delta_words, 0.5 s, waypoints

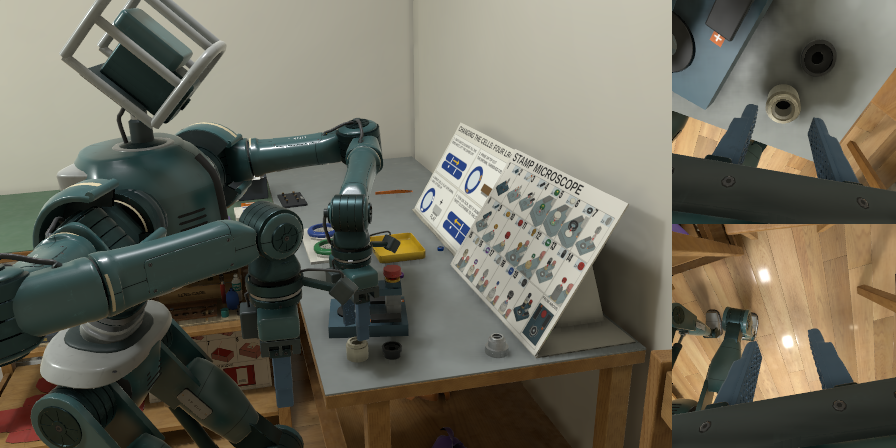R -92 467 716, -1 100 -1, 12 -1 -99, 47. L 5 553 1020, 0 100 0, 36 0 -93, 51. Base. Camera 616, -2 33 94, 100 5 0

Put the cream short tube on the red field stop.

R right 0 L down 41 away 1 B500500500
